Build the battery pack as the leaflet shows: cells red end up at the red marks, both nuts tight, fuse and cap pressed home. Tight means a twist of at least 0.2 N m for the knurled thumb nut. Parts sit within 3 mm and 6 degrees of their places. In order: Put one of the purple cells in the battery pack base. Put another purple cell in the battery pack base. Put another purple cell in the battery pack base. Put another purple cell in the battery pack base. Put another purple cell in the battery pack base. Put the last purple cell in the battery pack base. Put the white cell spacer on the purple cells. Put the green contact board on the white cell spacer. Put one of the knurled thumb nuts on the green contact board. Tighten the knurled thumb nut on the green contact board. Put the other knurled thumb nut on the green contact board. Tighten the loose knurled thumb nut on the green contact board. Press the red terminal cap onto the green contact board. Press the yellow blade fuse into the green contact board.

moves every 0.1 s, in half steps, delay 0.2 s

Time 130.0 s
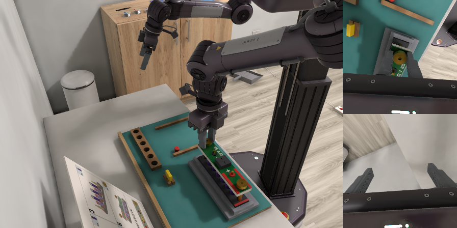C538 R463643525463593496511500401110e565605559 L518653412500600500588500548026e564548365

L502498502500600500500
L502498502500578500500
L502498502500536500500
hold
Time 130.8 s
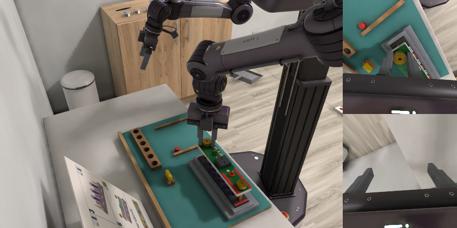C538 R463643525463593496511500401110e565605559 L519653412500600500597500475026e564547365

L502498502500500500507
hold
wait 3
L500498502500476500500
L500498502500434500500
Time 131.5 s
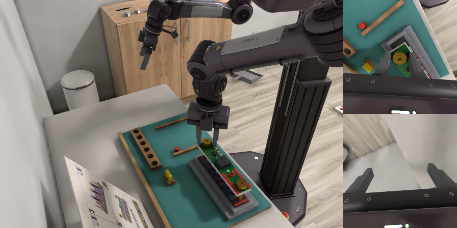C538 R463643525463593496511500401110e565605559 L519653412500600500597500475033e564547365

L502498502500408500500
L504498500498400500500e498500500
L502498502498398500500
L500498504500398502500
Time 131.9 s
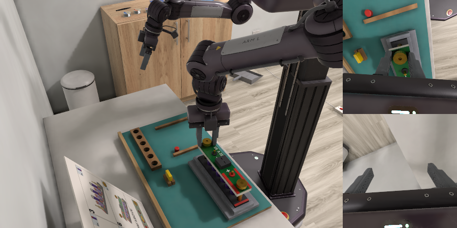C538 R463643525463593496511500401110e565605559 L519653412500600500596500528033e564548365

L502500502500398502500
L502500500500398500500
L500498502500398500500
L502498502500398500500
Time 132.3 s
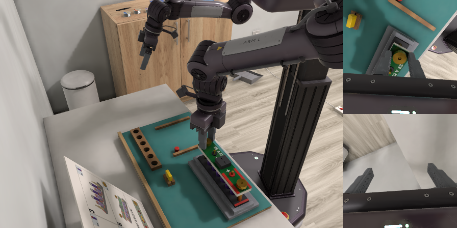C538 R463643525463593496511500401110e565604559 L519653412500600500548500588033e565549365

L502498502500400500500
L502498502500400500500
L502498502500398500500e496502502
L502498502500398500500
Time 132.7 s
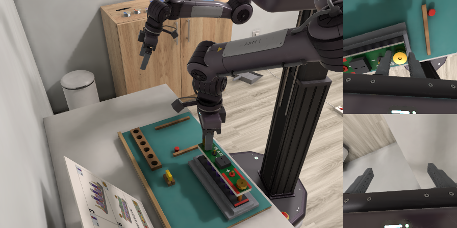C538 R463643525463593496511500401110e565604559 L518653412500600500472500596033e566550365

L500498502500398500500
L502500502498400500500
L502500502498400500500
L502498502500398500500
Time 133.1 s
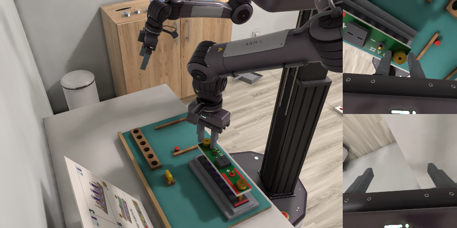C538 R463643525463593496511500401110e565604559 L518653412500600500412500548033e567551365

L502498502500398500500
L502498502500398500500
L502498502500398500500e498502500
L500498500500398500500
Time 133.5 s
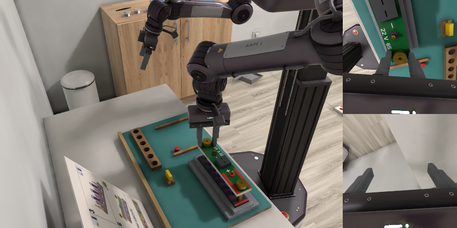C538 R463643525463593496511500401110e565604559 L519653412500600500404500472033e567552366

L500498502500398500500
L502500502500398500500
L502498502500400500500
L502498502500400500500
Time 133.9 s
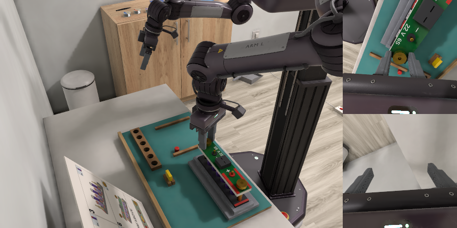C538 R463643525463593496511500401110e565605559 L518653412500600500452500412033e568553366

L502498502500398500500
L502498502500398500500e498502502
L502498502500422500500
L500500502500464500500
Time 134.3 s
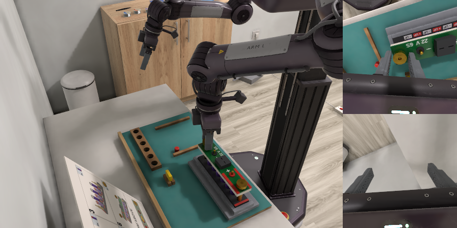C538 R463643525463593496511500401110e565605559 L518653412500600500528500404033e569554366

L502500502
hold
L502498502500500500467
hold
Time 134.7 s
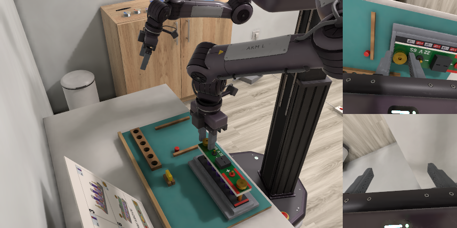C538 R463643525463593496511500401110e565604559 L519653412500600500552500415033e569554366

hold
hold
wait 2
L502498502498524500500
L502498502498566500500
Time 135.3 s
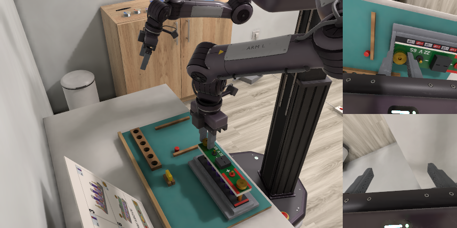C538 R463643525463593496511500401110e565604559 L518653412500600500552500415026e569554366

L502498502500594500500
L502498502500600500500
L502498502500600500500
L502498502500602500500
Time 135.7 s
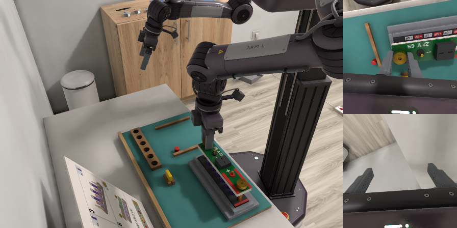C538 R463643525463593496511500401110e565604559 L518653412500600500501500400026e568553366

L502498502500602500500
L502498502500602500500e492492499
L502498502500602500500
L502498502500600500500
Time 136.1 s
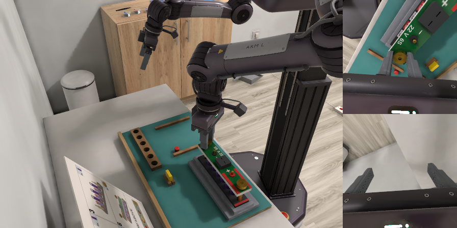C538 R463643525463593496511500401110e565604559 L518653412500600500430500428026e567552366

L502498502500600500500
L502498502500602500500
L502498502500602500500
L502498502500602500500
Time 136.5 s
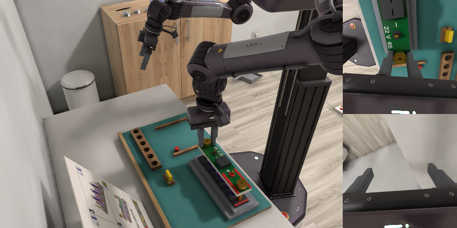C538 R463643525463593496511500401110e565604559 L518653412500600500400500498026e567551365

L502498502500602500500
L502498502500602500500
L502498502500602500500e488492501
L502498502500602500500
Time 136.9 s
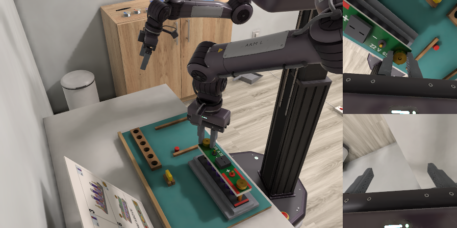C538 R463643525463593496511500401110e565604559 L519653412500600500428500569026e566551365

L502498502500602500500
L502498502500602500500
L502498502500600500500
L502498502500600500500
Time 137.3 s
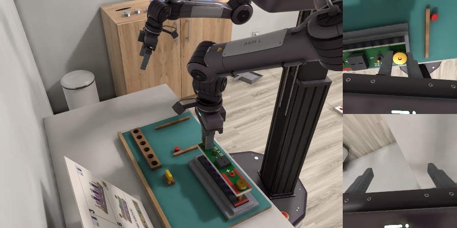C538 R463643525463593496511500401110e565605559 L519653412500600500499500600026e565549365

L502498502500602500500
L502498502500602500500
L502498502500602500500
L502498502500602500500
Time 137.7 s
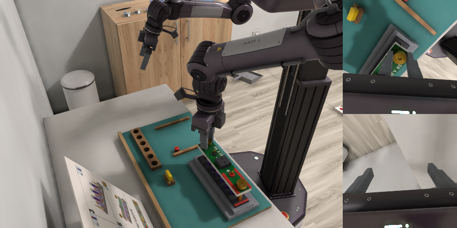C538 R463643525463593496511500401110e565605559 L519653412500600500570500572026e565548365

L502498502500602500500e490492501
L502498502500602500500
L502498502500578500500
L502498502500536500500
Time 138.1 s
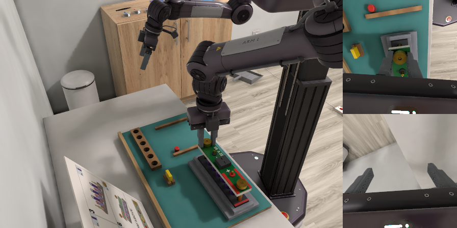C538 R463643525463593496511500401110e565605559 L519653412500600500600500501026e564547365

hold
hold
L502498502500500500510
L502498502500500500507
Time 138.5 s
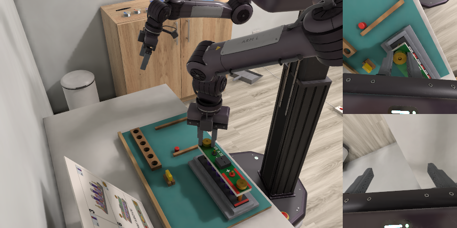C538 R463643525463593496511500401110e565605559 L519653412500600500597500475026e563547365

hold
hold
L502498502500492500500
L500498502500456500500
L500498502500418500500
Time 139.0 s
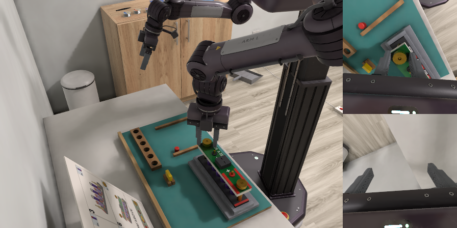C538 R463643525463593496511500401110e565605559 L519653412500600500598500478033e563547365

L502498502498402500500
L502498502498398500500
L502498502500398502500
L502500502500398502500
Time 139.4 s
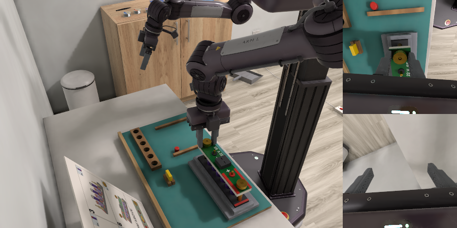C538 R463643525463593496511500401110e565605559 L518653412500600500589500546033e564548365

L502498502500400500500e496502502
L502498502500400500500
L500498502500398500500
L502500502500398500500
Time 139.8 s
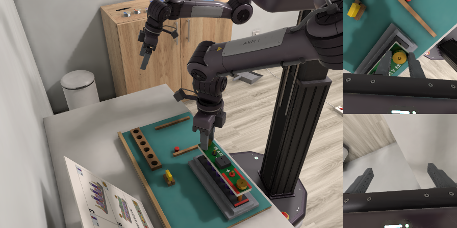C538 R463643525463593496511500401110e565604559 L518653412500600500530500595033e565549365

L500498502498400500500
L502498502500398500500
L502498502500398500500
L502498502500398500500
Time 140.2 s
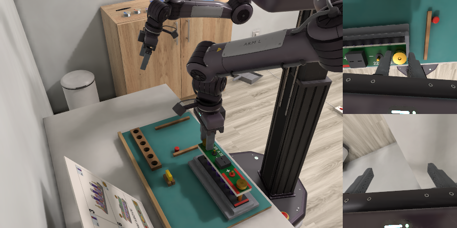C538 R463643525463593496511500401110e565604559 L518653412500600500454500589033e566550365

L502498502500398500500e496502502
L502500502500398500500
L500498502500400500500
L502498502500400500500
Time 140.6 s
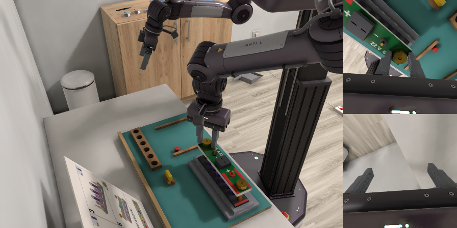C538 R463643525463593496511500401110e565605559 L518653412500600500405500530033e566551365

L502498502498398500500
L502500502498398500500
L502498502500400500500
L502498500500398500500
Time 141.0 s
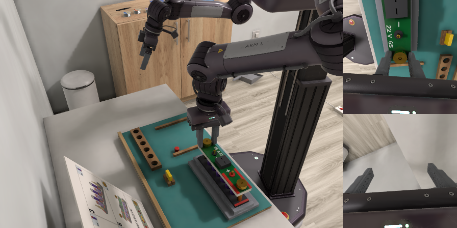C538 R463643525463593496511500401110e565605559 L518653412500600500411500454033e567552366

L502498500500398500500e500502500
L500498502500398500500
L502498502500398500500
L502500502500400500500
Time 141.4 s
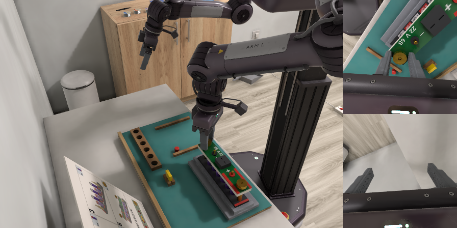C538 R463643525463593496511500401110e565605559 L518653412500600500470500405033e568553366

L502500502500400500500
L502498502500406500500
L502498502500442500500
L502498504500480500500
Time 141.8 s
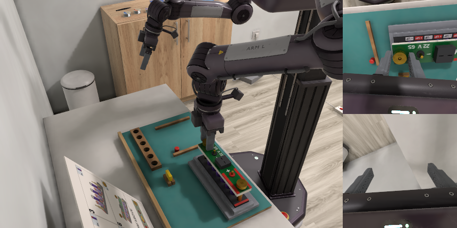C538 R463643525463593496511500401110e565605559 L519653412500600500544500410033e569554366

hold
L502498502500502500467
hold
hold
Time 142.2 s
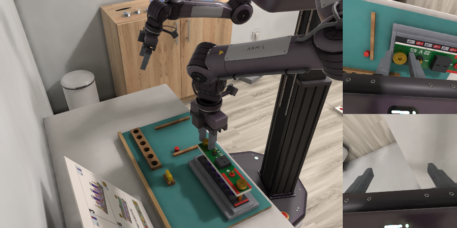C538 R463643525463593496511500401110e565605559 L519653412500600500552500414033e569555366

hold
hold
hold
L502498502500506502500
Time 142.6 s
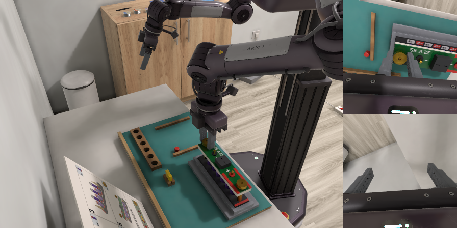C538 R463643525463593496511500401110e565605559 L519653412500600500551500414026e569555366

L502498502500542502500e494494500
L502498502500582500500
L502498502500598500500
L502498502498602500500
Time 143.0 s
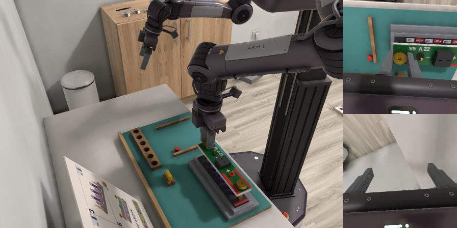C538 R463643525463593496511500401110e565605559 L519653412500600500521500402026e569553366

L500498502500602500500
L500498502500602500500
L502498502500600500500
L502498502500602500500e492492499
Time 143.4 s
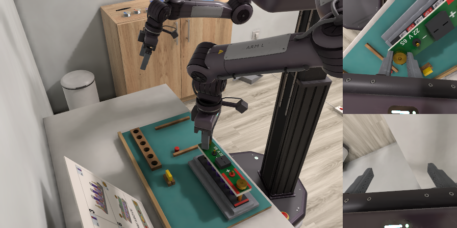C538 R463643525463593496511500401110e565605559 L519653412500600500446500416026e568553366

L502498502500602500500
L502498502500602500500
L502498502500602500500
L502498502500602500500
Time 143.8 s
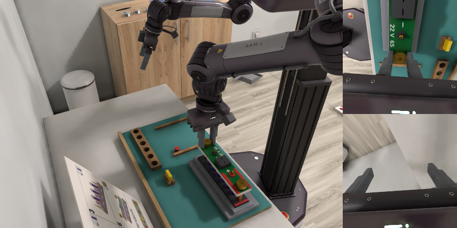C538 R463643525463593496511500401110e565604559 L519653412500600500402500479026e567551365

L502498502500600500500
L502498502500602500500
L502498502500602500500
L502498502500602500500e490490499
